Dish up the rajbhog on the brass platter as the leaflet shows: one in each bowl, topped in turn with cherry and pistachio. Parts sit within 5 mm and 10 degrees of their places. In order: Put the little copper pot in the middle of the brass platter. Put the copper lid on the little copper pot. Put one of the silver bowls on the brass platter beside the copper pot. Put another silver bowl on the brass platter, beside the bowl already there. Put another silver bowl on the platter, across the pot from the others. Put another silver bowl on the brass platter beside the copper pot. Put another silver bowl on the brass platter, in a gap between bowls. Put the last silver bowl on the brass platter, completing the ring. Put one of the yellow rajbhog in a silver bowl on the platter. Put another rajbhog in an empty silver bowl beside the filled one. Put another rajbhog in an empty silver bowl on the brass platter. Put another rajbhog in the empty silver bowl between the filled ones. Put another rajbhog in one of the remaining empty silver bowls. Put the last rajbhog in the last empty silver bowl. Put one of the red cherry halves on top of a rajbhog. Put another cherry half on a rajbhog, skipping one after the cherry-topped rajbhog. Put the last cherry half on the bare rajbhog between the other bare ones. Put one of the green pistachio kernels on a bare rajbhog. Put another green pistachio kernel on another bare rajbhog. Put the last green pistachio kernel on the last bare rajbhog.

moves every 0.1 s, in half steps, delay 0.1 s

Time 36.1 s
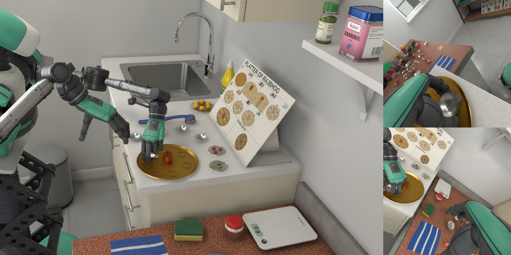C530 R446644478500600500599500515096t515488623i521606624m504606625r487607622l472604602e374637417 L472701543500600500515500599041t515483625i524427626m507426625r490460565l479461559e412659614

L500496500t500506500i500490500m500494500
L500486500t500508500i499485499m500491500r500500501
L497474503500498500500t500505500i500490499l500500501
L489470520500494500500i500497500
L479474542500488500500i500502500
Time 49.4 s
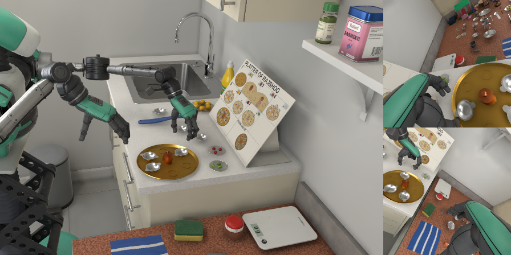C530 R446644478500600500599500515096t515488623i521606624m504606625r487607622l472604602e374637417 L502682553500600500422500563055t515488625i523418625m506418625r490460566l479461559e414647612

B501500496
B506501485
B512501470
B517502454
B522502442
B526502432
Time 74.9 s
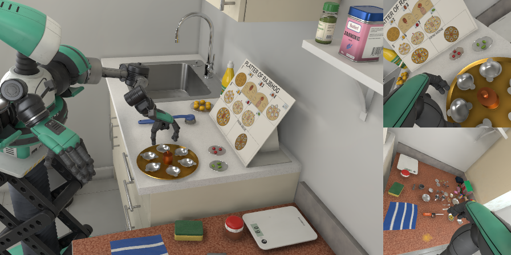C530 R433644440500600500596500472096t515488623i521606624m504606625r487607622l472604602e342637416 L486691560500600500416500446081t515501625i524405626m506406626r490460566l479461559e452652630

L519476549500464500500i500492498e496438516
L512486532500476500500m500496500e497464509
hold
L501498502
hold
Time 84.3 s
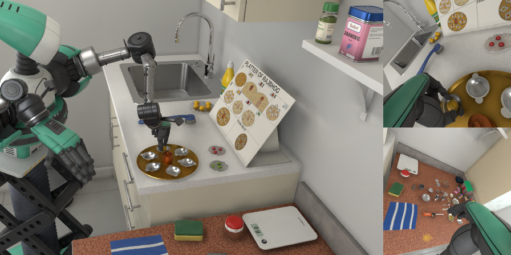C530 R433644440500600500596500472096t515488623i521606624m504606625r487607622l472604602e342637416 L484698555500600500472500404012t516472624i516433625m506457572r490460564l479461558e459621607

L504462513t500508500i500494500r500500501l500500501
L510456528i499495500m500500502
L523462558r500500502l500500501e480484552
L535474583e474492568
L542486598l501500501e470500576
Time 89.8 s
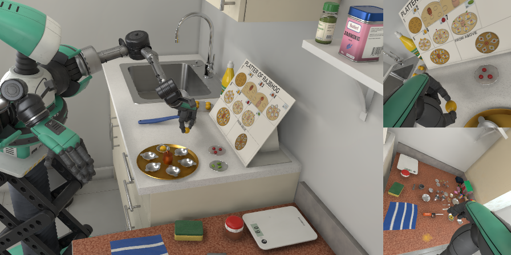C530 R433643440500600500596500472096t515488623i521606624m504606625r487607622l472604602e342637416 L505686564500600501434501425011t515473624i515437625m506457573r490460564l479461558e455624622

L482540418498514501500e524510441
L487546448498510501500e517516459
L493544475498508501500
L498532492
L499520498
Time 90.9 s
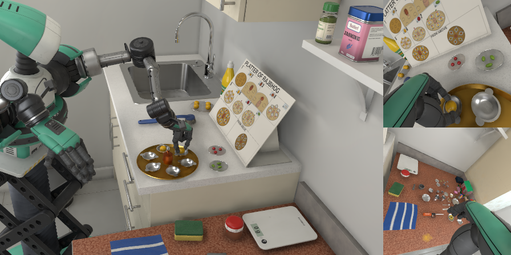C530 R433644440500600500596500472096t515488623i521606624m504606625r487607622l472604602e341637416 L502698551500600500428500431011t515473624i515437625m506457573r490460564l479461558e459628612

Lt500501500i500499500
Lt500502500i500499500
L500488500t500502500i500498500
L501476502t500505500i500493500m500500501l500500501
L504462513t500506500i499491500r500500501
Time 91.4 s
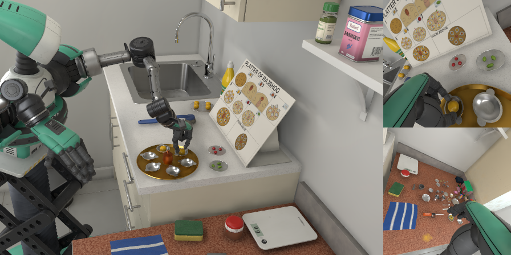C530 R433644440500600500596500472096t515488623i521606624m504606625r487607622l472604602e341637416 L502696552500600500428500431016t515476624i515434626m506457573r490460564l479461558e459627613

L509454531m500500501
L518460561i500496500e476486553
L524472589r500500501l501500501e469492570
L529486606e463502578
L530496610e459512579
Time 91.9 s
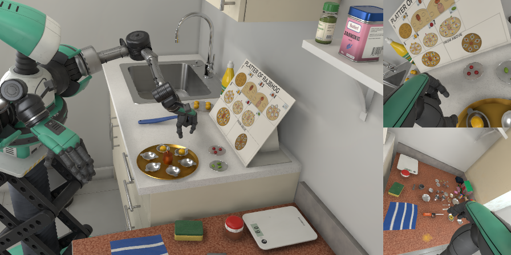C530 R433644440500600500596500472096t515488623i521606624m504606625r487607622l472604602e341637416 L507687568500600499428500431024t514480624i515426626m506457574r490460566l479461559e452625627

L533500611e457516573
L532498609e457518565
L532500609e455516559
L530500610502500499500
L532498609
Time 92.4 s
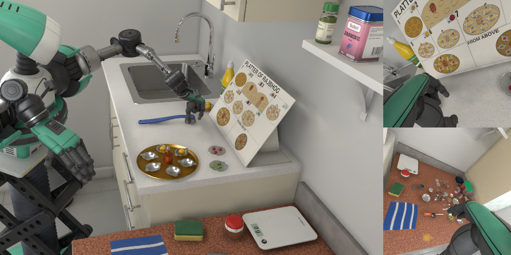C530 R433644440500600500596500472096t515488623i521606624m504606625r487607622l472604602e342637416 L514687594500600499428500431024t514480624i515426626m506457574r490460566l479461560e444628641

L532498609
L532500609
L530500610500500500500
L530500610e471512521
L532502609e478508517
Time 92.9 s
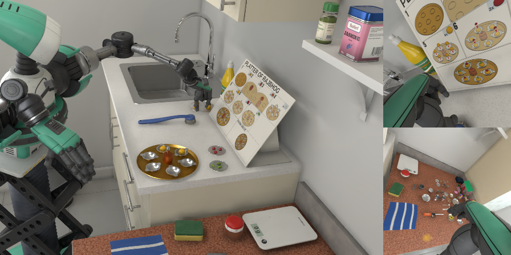C530 R433643440500600500596500472096t515488623i521606624m504606625r487607622l472604602e342637416 L523687622500600500427499431024t514480624i515426626m506457574r490460566l479461560e434634651

L532510607e485508513
L530520602e490512507
L524530582e497508505
L517534558
L510528535
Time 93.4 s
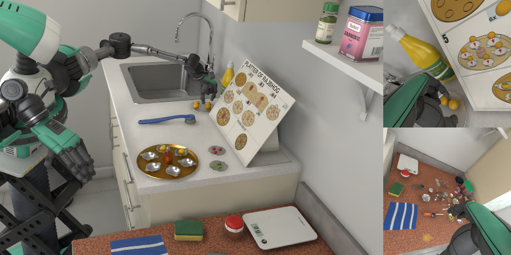C530 R433643441500600500596500472096t515488623i521606624m504606625r487607622l472604602e341637416 L530693648500600500427500431024t514480624i515426626m506457574r490460566l479461560e430636654

L505520517
L502510506
hold
hold
hold
hold
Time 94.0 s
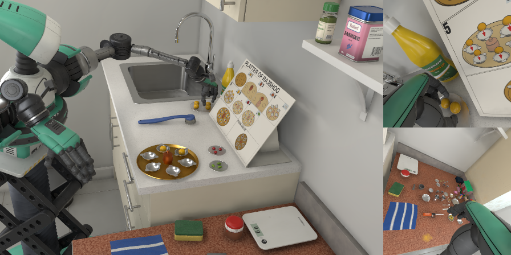C530 R433643440500600500596500472096t515488623i521606624m504606625r487607622l472604602e341637416 L531696650500600500427500431024t514480624i515426626m506457574r490460566l479461560e430637654

L500512500t501497500i500503500
L502524499t501495500i500505500
L502524499i500505500m500500501
L499516498t500496500i500505500
Lt500496500i500506500
Lt500496500i500506500
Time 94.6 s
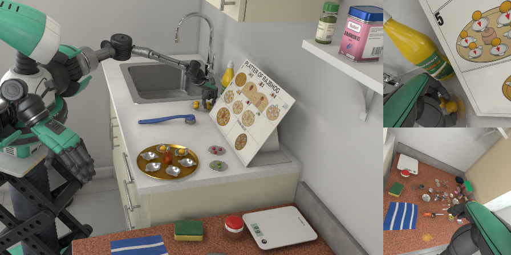C530 R433644440500600500596500472096t515488623i521606624m504606625r487607622l472604602e341637416 L531700650500600500428500431015t515475624i516432626m506457574r490460566l479461560e431638654

Lt500496500i500506500
L500498500t500499500
L500492500i500503499m500500499r500500499l500500499
L500484500i500502499m500500498
L499466498r500499498
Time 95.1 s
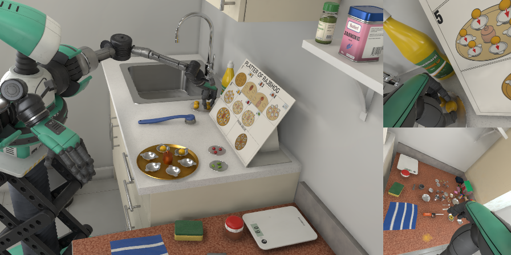C530 R433644440500600500596500472096t515488623i521606624m504606625r487607622l472604602e341637416 L531699650500600500428500431012t515474625i515437626m506457574r490460566l479461559e431637654

L495450491l500500499
L486442467
L474442441
L463460417
L459478404
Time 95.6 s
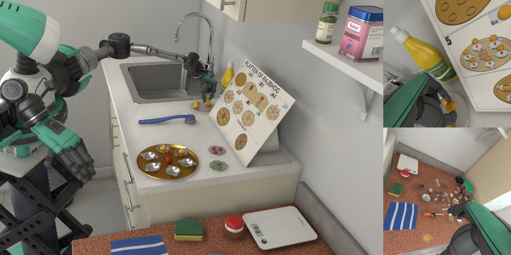C530 R433643440500600500596500472096t515488623i521606624m504606625r487607622l472604602e341637416 L529688644501600500427500431012t515474625i515437626m506457573r490459564l479461558e429636655

Re502500499 L455494397e508488493
L456498394
L454500395
L454502393
L454502393
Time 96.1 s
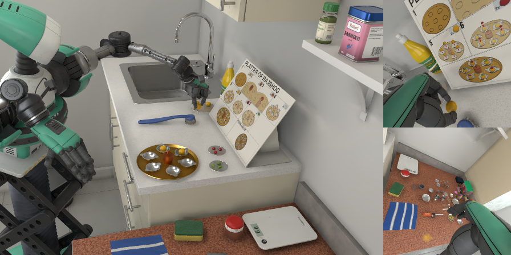C530 R433643440500600500596500472096t515488623i521606624m504606625r487607622l472604602e342637416 L517685618501600500427501431012t515474625i515437626m506457573r490459564l479461558e431634653

L454502393e535478469
L454502395e541474461
L454500395e543470454
L454500395
L455500397500500500500
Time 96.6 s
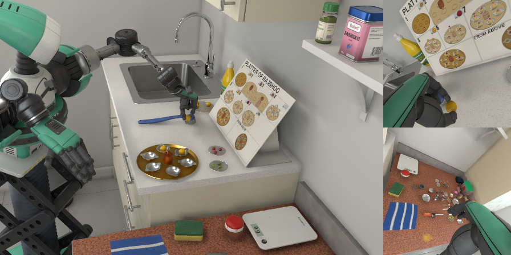C530 R433644440500600500596500472096t515488623i521606624m504606625r487607622l472604602e342637416 L504686589500600500428500431012t515474625i515437626m506457573r490459564l479461558e443627642

L457498396
L457500396e545478428
L454500395e543476420
L454500395
L454498395
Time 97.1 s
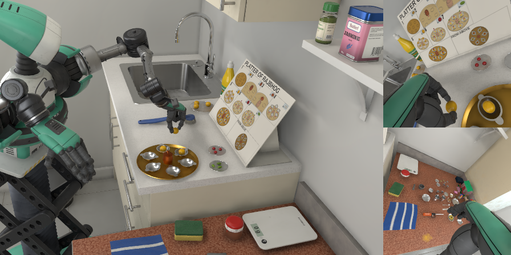C530 R433643440500600500596500472096t515488623i521606624m504606625r487607622l472604602e341637416 L493686562500600500428501431012t515474625i515437626m506457573r490459564l479461558e454622623

L455502397e528480404
L457502396e518468399
L457506398e509464395
L460520406e503476399
L463538419e504502409
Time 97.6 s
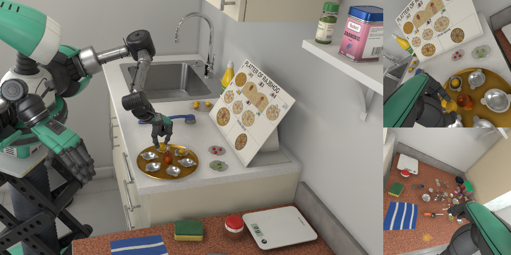C530 R433643440500600500596500472096t515488623i521606624m504606625r487607622l472604602e342637416 L481687535500600501428500431012t515474625i515437626m506457573r490459564l479461558e458616596

L476548449e505516440
L490544474e504518465
L498532492e504516486
L499520498
L500508500
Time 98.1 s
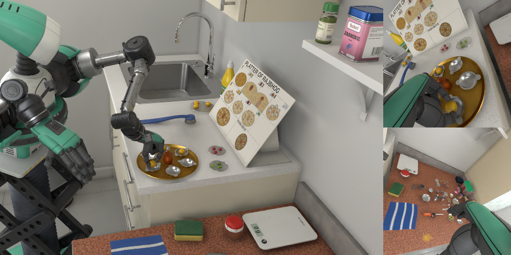C530 R433644440500600500596500472096t515488623i521606624m504606625r487607622l472604602e342637416 L477696525500600501428500431012t515474625i515437626m506457573r490459564l479461558e459620587

hold
hold
hold
L501502502t500499500i500501500
Lt500499500i500501500
L499502502t500501500i500499500
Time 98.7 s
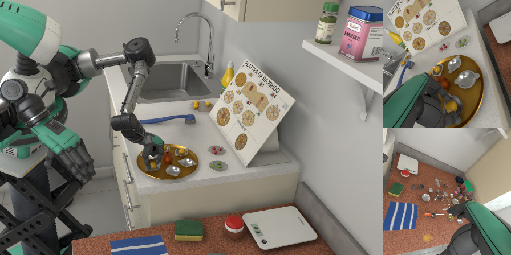C530 R433643440500600500596500472096t515488623i521606624m504606625r487607622l472604602e342637416 L477698525500600500428500431012t515474625i515437626m506457573r490459564l479461558e460620587

Lt500502500i500498500
L500488500t500503500i500497500
L501474502t500503500i500496500
L502460508t500507500i500490500m500500501r500500501l500500501
L504454520t500504500
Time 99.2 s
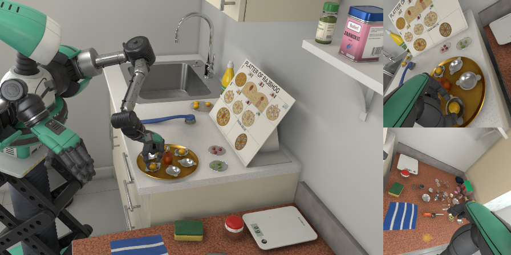C530 R433644440500600500596500472096t515488623i521606624m504606625r487607622l472604602e342637416 L477695526500600500428500431018t515477625i516433626m506457573r490459564l479461558e459620587

L514458548i499495500r500500501
L522472575m500500501r500500501
L528486596e488490593
L531496604t500499500e481494599
L532498607e475500599
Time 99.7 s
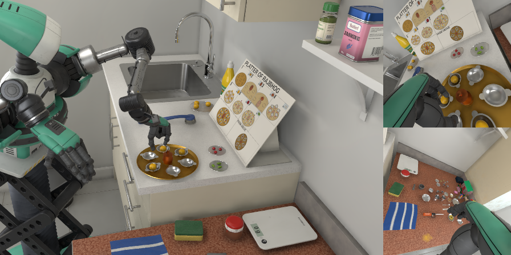C530 R433643440500600500596500472096t515488623i521606624m504606625r487607622l472604602e341637416 L483687545500600500427500431024t515481625i515426626m506457574r490459566l478461559e456615608

L532502607e470510603
L531498605e463510599
L532500607
L532498607
L532500607
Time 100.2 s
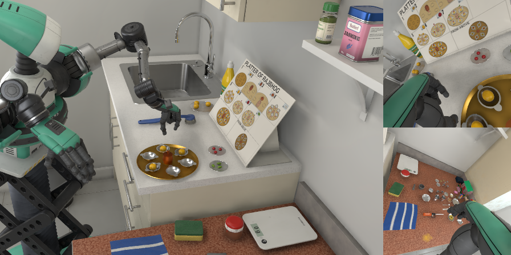C530 R433644440500600500596500472096t515488623i521606624m504606625r487607622l472604602e341637416 L491687572500600499427499431024t515480625i515426626m506457574r490459566l478461559e447620634

L532500607
L531500605
L531500605
L531498605
L531498605
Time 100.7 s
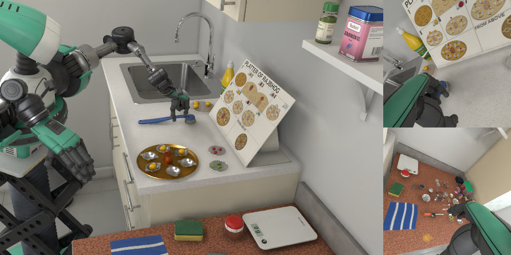C530 R433643440500600500596500472096t515488623i521606624m504606625r487607622l472604602e341637416 L499687597500600500427500431024t515480625i515426626m506457574r490459566l478461559e435628649

L531500605
L531500605
L531500605
L532500607
L532498607500500500500
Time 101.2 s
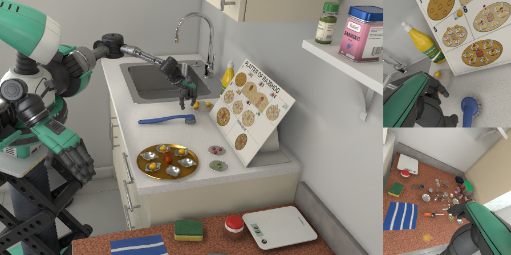C530 R433643440500600500596500472096t515488623i521606624m504606625r487607622l472604602e341637416 L507687624500600500427500431024t515480625i515426626m506457574r490459566l478461559e422638659

L531498605
L531500604
L530506602
L528512594
L520526569
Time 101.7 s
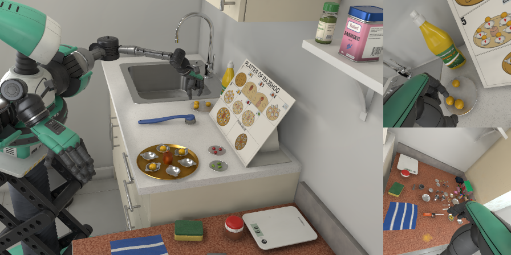C530 R433643440500600500596500472096t515488623i521606624m504606625r487607622l472604602e342637416 L515688651500600499427499431024t515480625i515426626m506457574r490459566l478461559e416642662

L514538540
L507536517
L504524505
L500510500
L499504498
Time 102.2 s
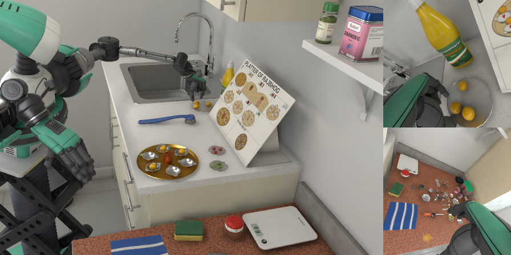C530 R433643440500600500596500472096t515488623i521606624m504606625r487607622l472604602e342637416 L518696659500600500427500431024t515480625i515426626m506457574r490459566l478461559e416643662

hold
hold
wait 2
L500512500t500494500i500507500
L500524500
L500524500t500494500i500507500
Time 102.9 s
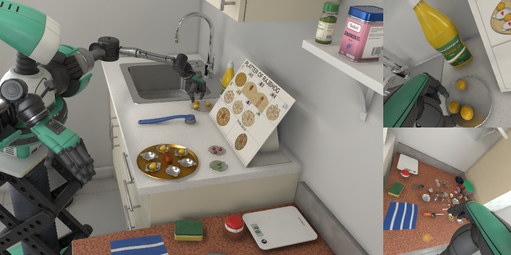C530 R433643440500600500596500472096t515488623i521606624m504606625r487607622l472604602e342637416 L518698659500600500427500431017t515476625i515431626m506457574r490459566l478461559e416643661

L499514498t500495500i501507500
L498506499t500495500i501507500
Lt500495500i501507500
Lt500498499i500504499
Lm500500499r500500499
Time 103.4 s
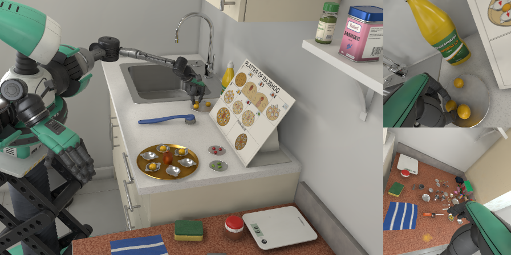C530 R433643440500600500596500472096t515488623i521606624m504606625r487607622l472604602e342637416 L518700659501600500427500431010t515472625i516436627m506457574r490459566l478461559e416643662

L501496502501500502500m500500498l501500499
L500484500
L499466496
L495450489t500498500m500500499r500500499
L488442466i500501500
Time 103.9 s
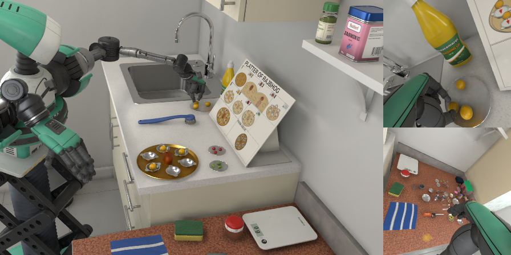C530 R433643440500600500596500472096t515488623i521606624m504606625r487607622l472604602e342637416 L517696659500600500427500431007t515470624i516440625m506457572r490460565l479461558e416643662

L479444442i500502500m500500502r500500502l500500501
L481464451t500496500i501504500
Lt500496500i501505500
Lt500495500i501505500
Lt500496500i500505500
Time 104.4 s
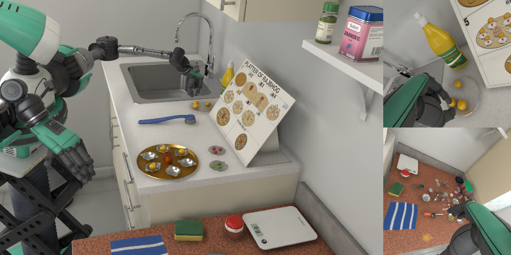C530 R433644440500600500596500472096t515488623i521606624m504606625r487607622l472604602e342637416 L514687650500600500427500431001t515466624i517444626m506457574r490460566l479461559e415643662

L500500500500500500500t500496500i500504500
L501502502t500503500i499494500
L504512513t499510500i498485500
L509524529t500515500i499480500
L512536540t500513500i499485500
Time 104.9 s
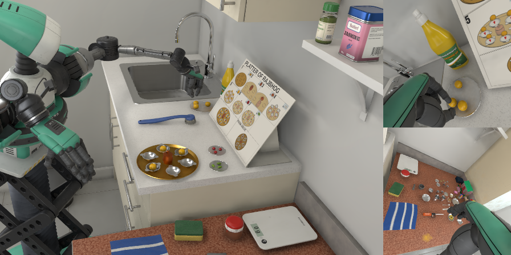C530 R433644440500600500596500472096t515488623i521606624m504606625r487607622l472604602e342637416 L515689653500600500427500431012t515472624i515434626m506456574r490460566l479461559e415643662

L512538540
L509532529
L505518515
L502508506
hold
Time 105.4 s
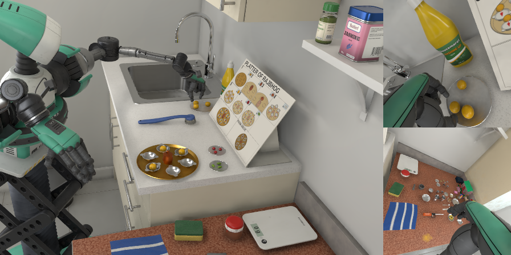C530 R433643440500600500596500472096t515488623i521606624m504606625r487607622l472604602e342637416 L517696659500600500427500431023t515480624i515426626m506456574r490460566l479461559e416643662

hold
L501512502t500498500i500503500
L499524502t500494500i500507500
L498526501
L500516500t500495500i500507499
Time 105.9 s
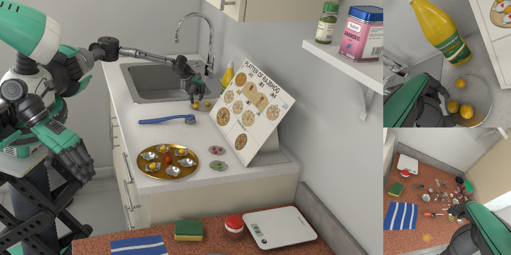C530 R433643440500600500596500472096t515488623i521606624m504606625r487607622l472604602e342637416 L517699659500600500427500431018t515476624i515431626m506457574r490460566l479461559e416643662

Lt500496500i501507499
Lt500496500
Lt500501500i500499500
Lt500499500i499500500m500500499r500500499
Lt500498500i500502500r500500498l500500499
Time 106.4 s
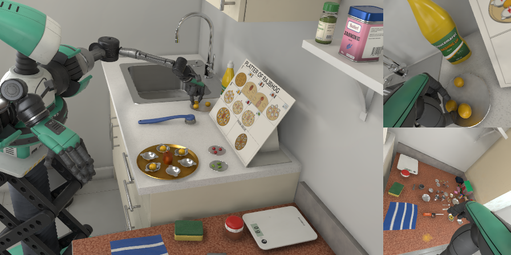C530 R433643440500600500596500472096t515488623i521606624m504606625r487607622l472604602e342637416 L517700659500600500427500431013t515473625i515435625m506457574r490460566l479461559e416643662

Lm500500498
L500494500t500497499i500503499
L499484498
L497466497
L495450489
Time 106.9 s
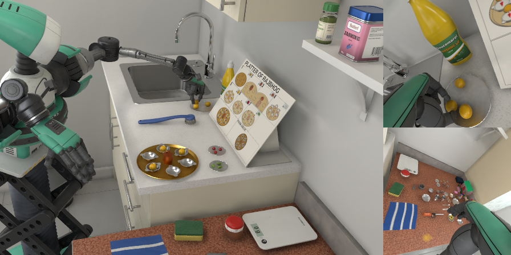C530 R433643440500600500596500472096t515488623i521606624m504606625r487607622l472604602e342637416 L517698659500600500427500431011t515473624i515436625m507456572r490460565l479461558e416643662

L486442467
L477442438
L467460416
L462478401
L458494394
